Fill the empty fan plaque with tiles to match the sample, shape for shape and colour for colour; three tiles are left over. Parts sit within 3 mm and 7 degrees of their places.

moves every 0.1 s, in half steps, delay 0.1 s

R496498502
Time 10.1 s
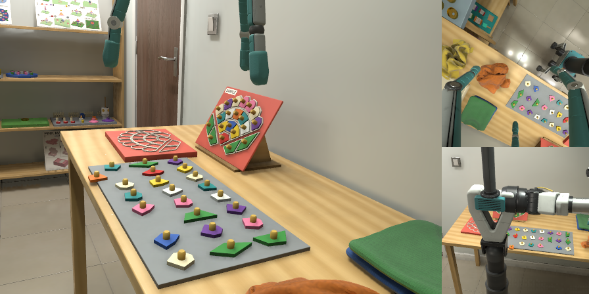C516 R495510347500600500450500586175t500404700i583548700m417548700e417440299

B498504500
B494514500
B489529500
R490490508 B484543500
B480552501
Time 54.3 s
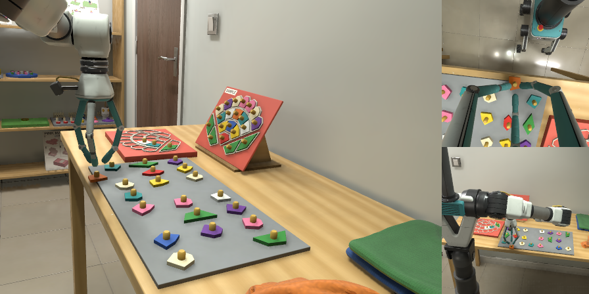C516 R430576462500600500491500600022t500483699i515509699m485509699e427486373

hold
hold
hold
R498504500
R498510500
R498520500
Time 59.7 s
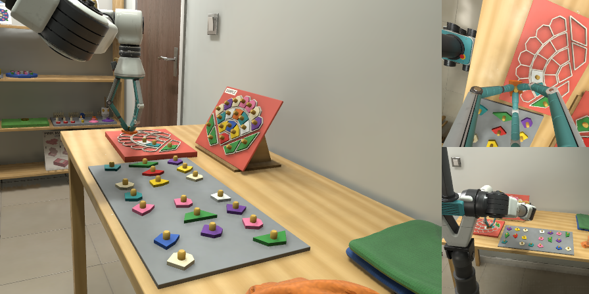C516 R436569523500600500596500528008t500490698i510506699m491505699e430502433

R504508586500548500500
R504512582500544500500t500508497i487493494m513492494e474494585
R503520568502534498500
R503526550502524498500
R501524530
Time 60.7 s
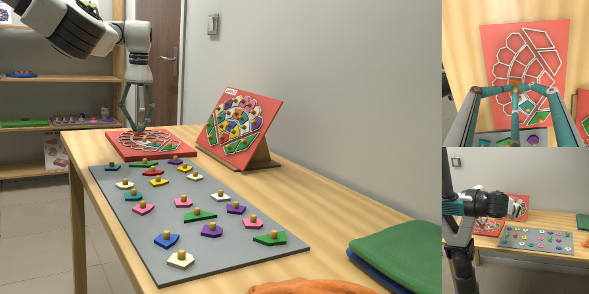C516 R438575545500600500599500487008t500490698i509505698m491505699e422502454

hold
R498502500
R498508500
R498516500
R496522500
R496522500500498500500
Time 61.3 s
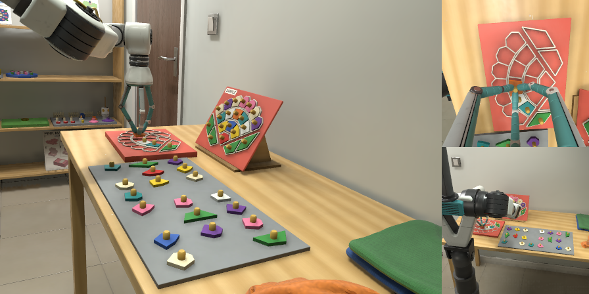C516 R438576545500600500599500487008t500490698i509505698m491505699e422503454

R496518500
R498512500
R498510500
hold
R498504500
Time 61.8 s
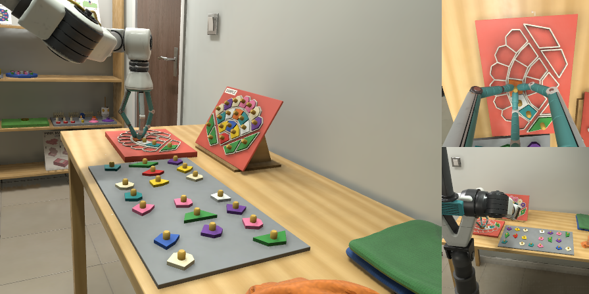C516 R438581545500600500599500488008t500490698i509505698m491505699e421504454

hold
hold
hold
Rt500504499i494496498m507497498
Rt500501500i499500500m500500501
Rt500499500i501501500m499501500
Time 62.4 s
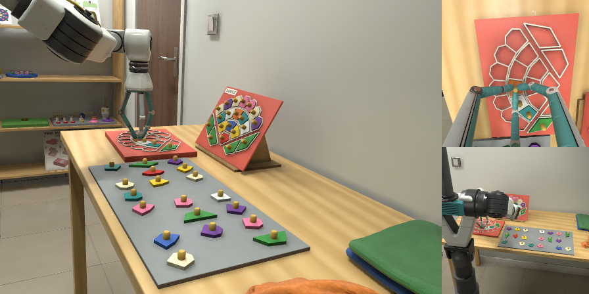C516 R438581545500600500599500488008t500490699i510505699m491505699e421505454

Rt500498500i501501500m498501500
Rt500498500i502501500
Rt500497500i502501500m497501500
Rt500497500i503502500m497502500
Rt500497500i503502500m497502500
Rm497502500
Rt500498500i502501500
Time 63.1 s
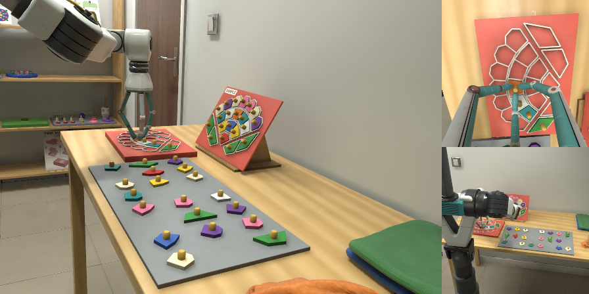C516 R438581545500600500599500488018t500485699i514508699m487507698e421504454

R496492502
R496480500498500500500m501500500
R496462490i499500500m501500500
R495444472i499500500m500500501
R495440442t500500501i500500501m499501501e533494439
R492446410t500499501e536500407
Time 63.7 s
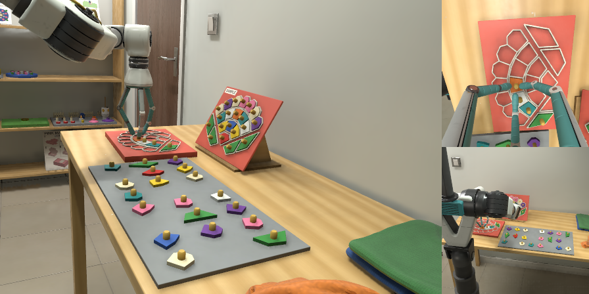C516 R438577544500600500599500488020t500483699i514508699m486508699e422504453

R490462384e534508385
R487476372e525512373
R487486366
R487492366m499500500
R487498366
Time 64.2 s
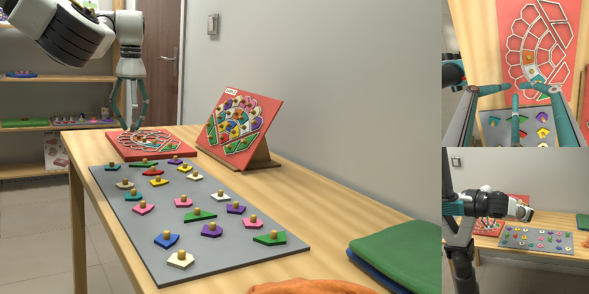C516 R436569522501600500599499488022t500483700i515509700m486508699e428505431

R487500366
R487506366
R487514366e487488366
R488526382e484486380
R490540408
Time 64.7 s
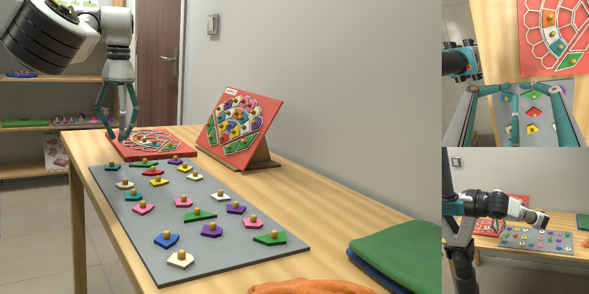C516 R435570495500600500599500488022t500483700i515509700m485508699e428506404

R493544442
R495538470
R498524490
R496512498
hold
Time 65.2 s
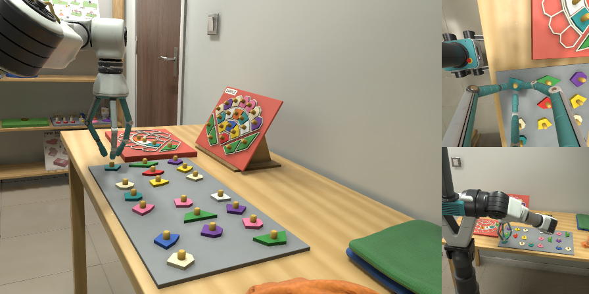C516 R434578482500600500599500488022t500483700i515509700m485508699e424505391

hold
hold
R498504500
R500510500502500500500
R500520500
R500524500
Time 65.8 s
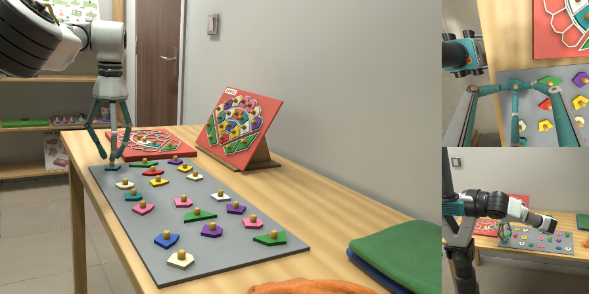C516 R433579482500600500599500488022t500483700i515509700m485508699e424506391

R498522500
R498516502
hold
hold
hold
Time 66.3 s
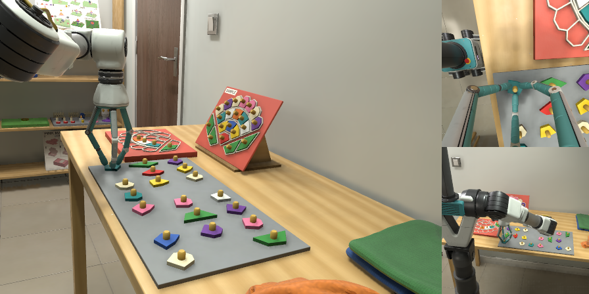C516 R434583482500600500599500488022t500483700i515509700m485508699e423507391

Rt500503500i498499500m502499500
Rt500505500i496498500m504498500
Rt500505500
R496490500t500505500i496497500m504498500
R496482500t500505500i496497500m504498500
R498468500t500505500i496497500m504498500
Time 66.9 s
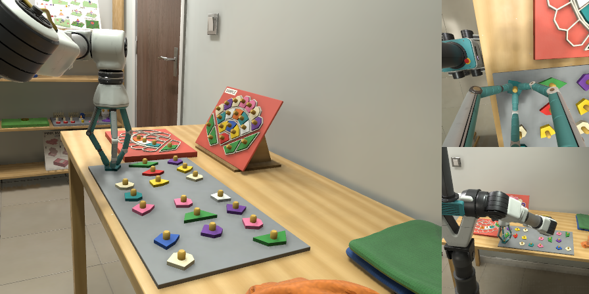C516 R434583482500600500599500488014t500487700i512507699m488507699e423507391

R498460500t500502499i497499499m502499499
R498462502t500506497i492496496m507496496
R498472502t500509496i487493494m513493494
Rt500511496i486491494m514492494
hold
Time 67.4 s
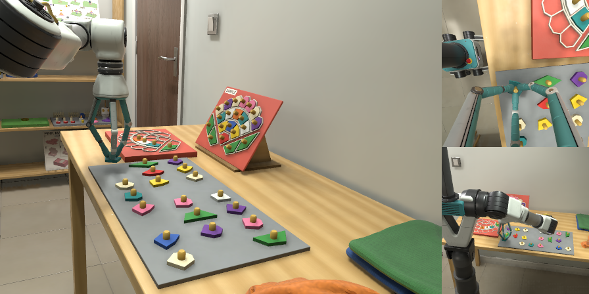C516 R434577482500600500599500487008t500491699i509506699m490506699e424506391

hold
hold
R496488500500494500500
R496480504498486498500
R498468516498472498500
R499464534498460500500
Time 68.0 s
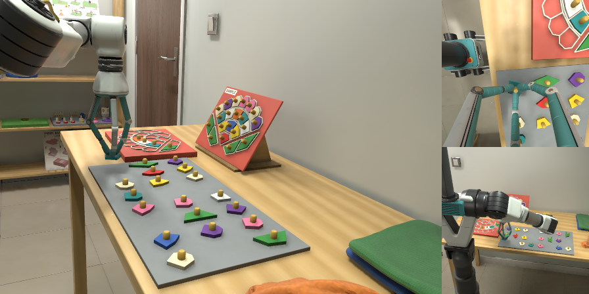C516 R434575482500600500600500490008t500491699i509505699m490506699e425505391

R499466556500452500500
R500472574500448500500e527484565
R498480584500448500500
R500486590500448500500
R498492590500448500500
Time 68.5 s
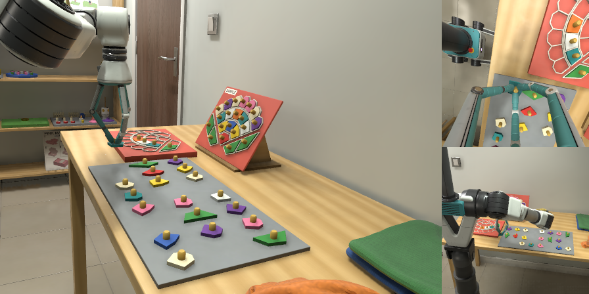C516 R434570493500600500598500522008t500491699i509505699m490506699e429502402

R500494590500448500500
R498496590500448500500
R500496592502448500500
R500496592502448500500
R500496592502448498500
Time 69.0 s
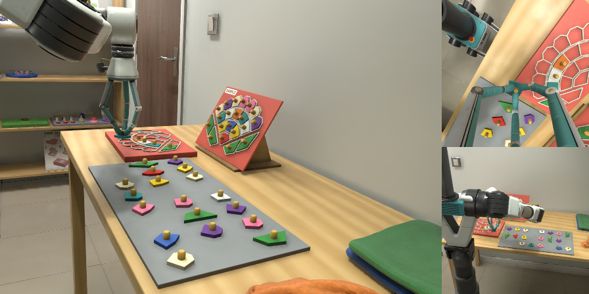C516 R434569511500600500583500555008t500491699i509505699m490506699e432501420

R500496592500448498500
R498498590500448498500
R500496590500448500500
R498500590502448500500
R500500592502448500500
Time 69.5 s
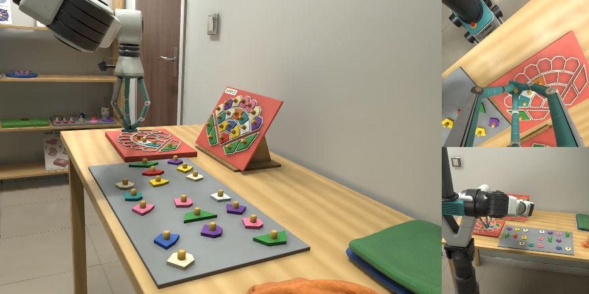C516 R435569529500600499558500581008t500491699i509505699m490506699e432497438

R498502590502448500500e486472586
R500506590502450498500e480474588
R500510586502456498500e476476587
R499520572500466498500
R499524556500476498500t500509497i486493494m514493495
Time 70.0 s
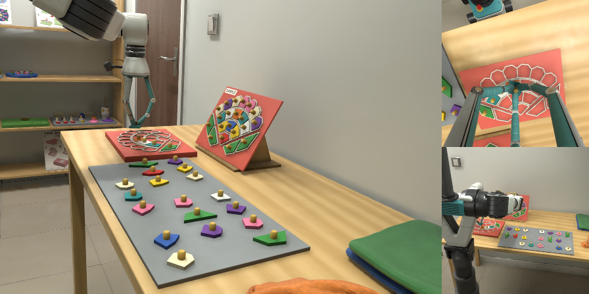C516 R435570547500600500526500597008t500491699i509505699m490506699e428492456

R499524532
R496520516502494500500
hold
hold
hold
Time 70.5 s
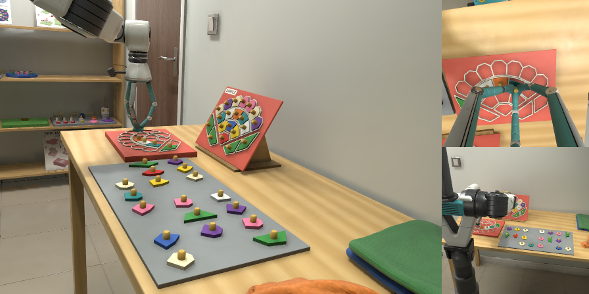C516 R435575555500600500515500599008t500491699i509506699m490506699e424492464

R498498500
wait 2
R498502500
R498508500500498498500
R498516500
R498520500
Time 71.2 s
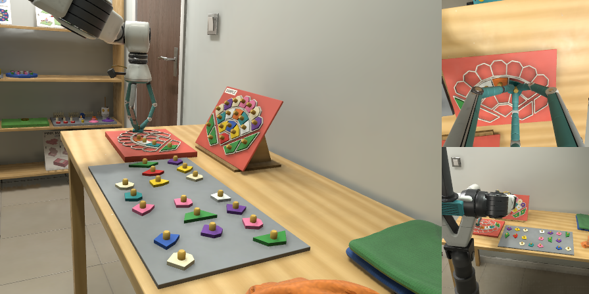C516 R435576555500600501515499599008t500491699i509506699m490506699e424492463

R498520500
R498518500
R498514500
R498510500
R498506500
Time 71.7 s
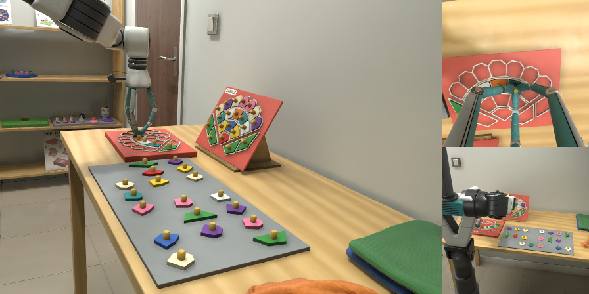C516 R435580555500600501515499599008t500491699i509506699m490506699e423494464

R498504500
hold
hold
hold
Rt500507498i490494496m511495496
Rt500502499i496498499m504498499
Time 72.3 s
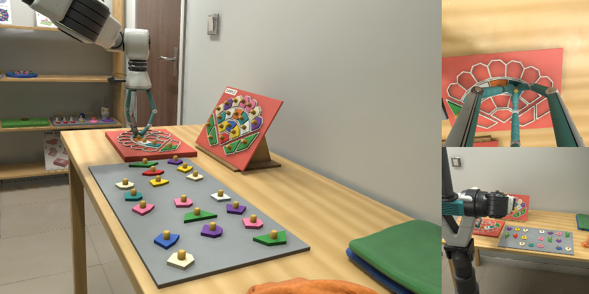C516 R435581555501600501515499599008t500491699i509506699m490506699e422494464

Rt500499500i501500500m499500500
Rt500499500i501501500m499501500
Rt500498500i502501500m498501500
Rt500498500i502501500m498501500
Rt500495500i504502500m496502500
Rt500495500m497502500
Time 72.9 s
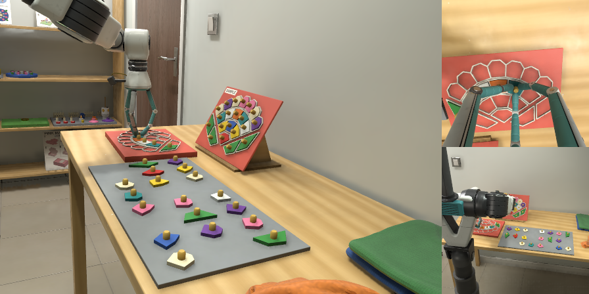C516 R435581555501600501515499599013t500489699i511507699m488507699e422494464

Rt500496500
hold
R496496500t500499500
R496484500498500502500
R498470496
R502450478
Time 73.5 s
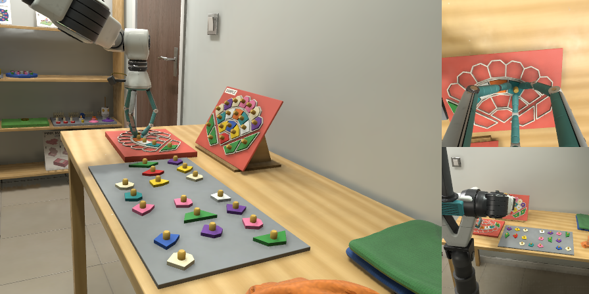C516 R435581555500600500515500599022t500483699i515509699m485509699e422494464

R505440452
R510442416e552486411
R514454388e556492385
R515472368e551498369
R515486360e541502363
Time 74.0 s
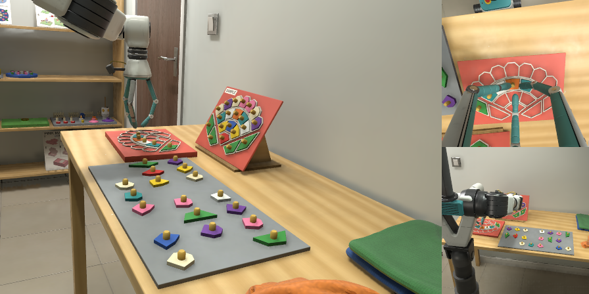C516 R436571546500600500515500599022t500483699i515509699m485509699e430492452

R515494358e531500361
R515496358
R515498358
R515498358
R517498358
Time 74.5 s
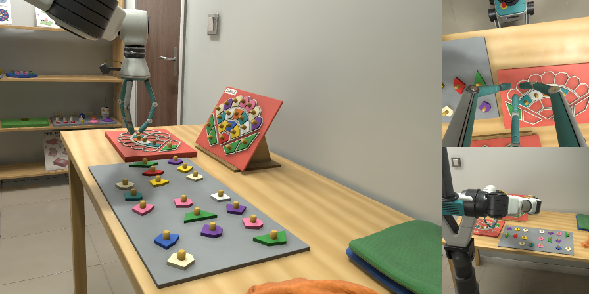C516 R441569515500600500515500599022t500483699i515509699m485509699e437492423

R515498358
R517496358
R515498358
R517498358e477462366
R515502358e469458367
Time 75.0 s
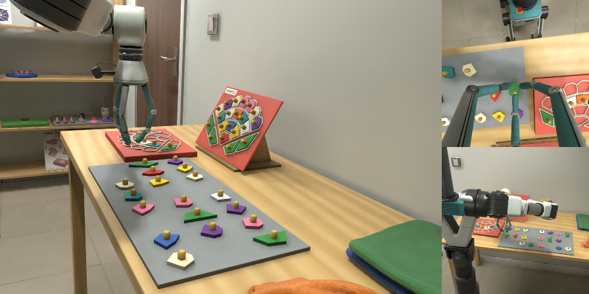C516 R445569486500600500515500599022t500483699i515509699m485509699e435489395

R515508360e463456375
R515518364
R512532388
R508544416
R503542454
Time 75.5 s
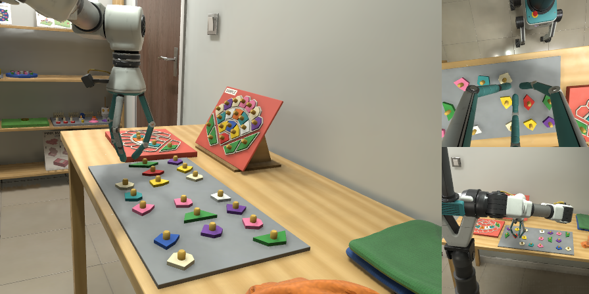C516 R448571460500600500515500599022t500483699i515509699m485509699e428481371

R502534478
hold
R498508500
hold
hold
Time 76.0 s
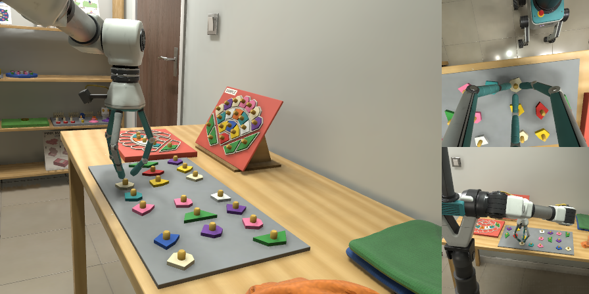C516 R449578452499600500515500599022t500483699i515509699m485509699e426481367

hold
R496502500
R498508500500500498500
R498518502
R498524502
R498522502
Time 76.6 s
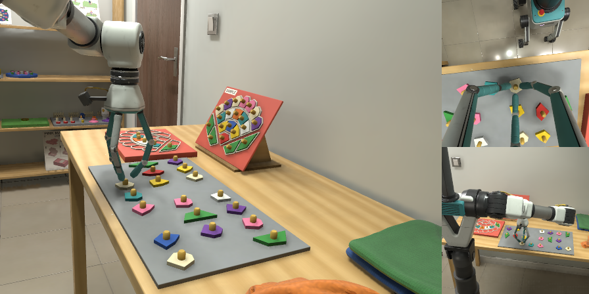C516 R449580452500600500515500599022t500483699i515509699m485509699e426482367

R498516502
hold
hold
hold
Rt500502500i498499500m502499500
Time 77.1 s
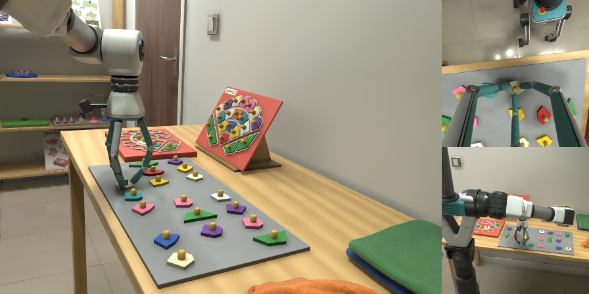C516 R449583452500600500515500599022t500483699i515508699m485509699e426484368

Rt500504500i496498500m504498500
Rt500504500
Rt500504500i496498500m504498500
Rt500504500i496497500m504498500
Rt500504500i496497500m504498500
R498496500t500501500i499499500m501500500
R498490500t500504498i494497497m506497497
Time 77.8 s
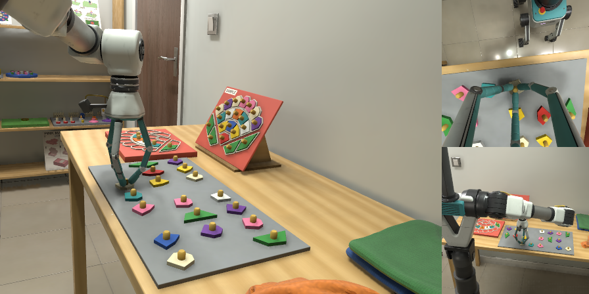C516 R449583452500600500515500599011t500488700i510506700m490506700e426484368

R498482500t500508497i489494495m511493495
R498470500t500511496i486492494m514491494
R498460500
R498464500m513492495
R496472500
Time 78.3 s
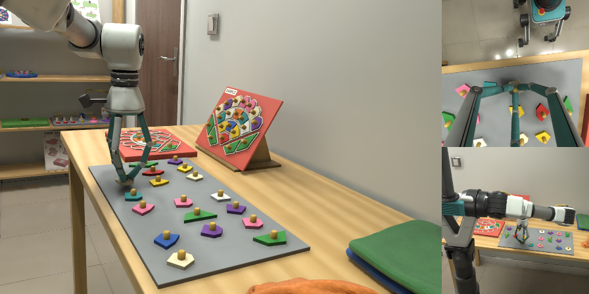C516 R450580452500600500515500599008t500489699i509505699m491505699e426482367

R496484502
hold
hold
hold
R498488502500506500500
R498476506502514500500
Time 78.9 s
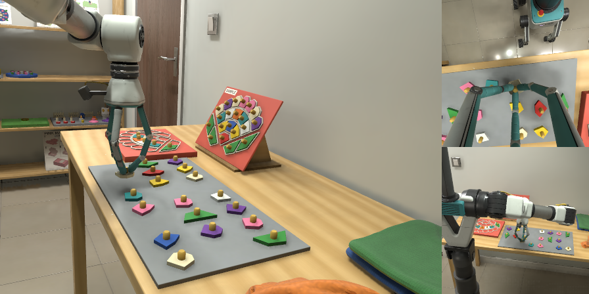C516 R449576452500600500515500599008t500489699i509505699m491505699e426481367

R498466522502526500500
R499462542500536500500
R499466570500542500500
R500474588500546500500e531520569
R500482602500546500500
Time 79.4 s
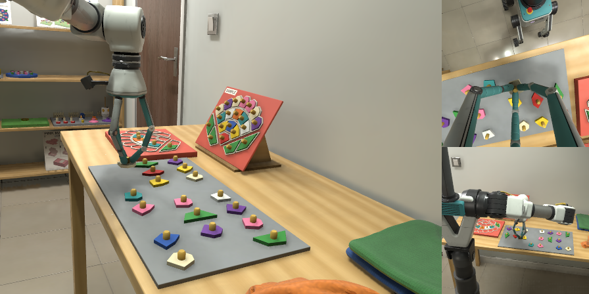C516 R450571458500600500532500595008t500489699i509505699m491505699e428482370

R500488604500546500500
R500492606500546500500
R502494608500546500500
R500496606500546500500
R500498608500546498500
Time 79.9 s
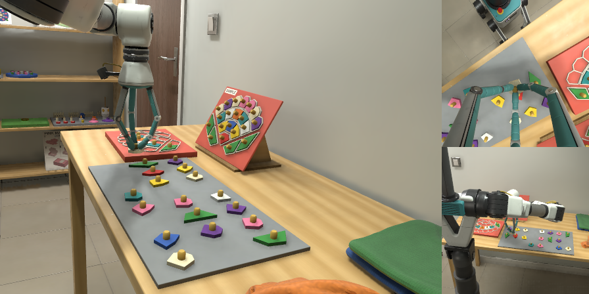C516 R450569478500600500560500580008t500489699i508505699m491505699e434488389

R500498606500546498500
R500498606500546498500
R500498606502546498500e504518598
R500500606502546498500e500516598
R500506606502544498500e496514602
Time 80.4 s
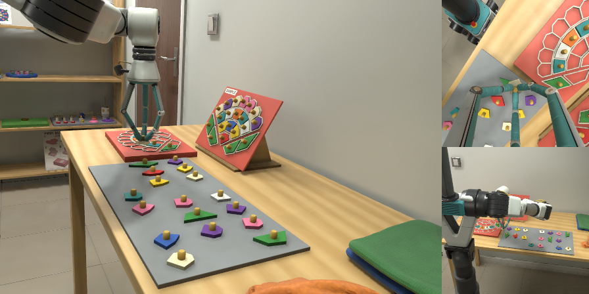C516 R451569500500600500583500556008t500489699i508505699m491505699e436494410

R498512602500540500500
R500518588500532500500
R499524568500522498500
R499524540502512498500
R496522520
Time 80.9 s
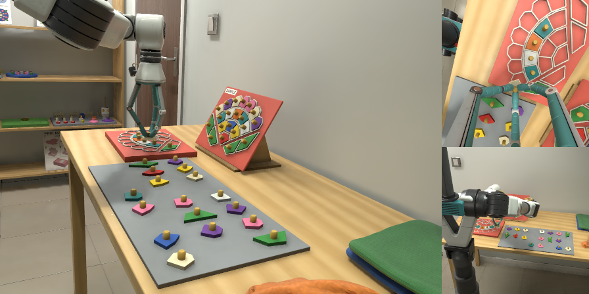C516 R451572519500600500595500533008t500489699i508505699m491505699e434496429

R498512506
hold
R498500500
hold
hold
